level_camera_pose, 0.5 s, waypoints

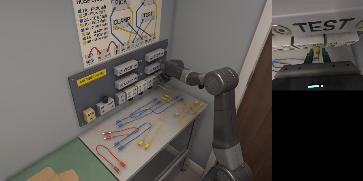R 139 680 1075, -43 79 43, 71 0 71, 29. Base. Camera 804, 0 57 82, 100 0 0
R535670519457579543571500571029 B500500500

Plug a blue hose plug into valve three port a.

R537668516457579544570499571036
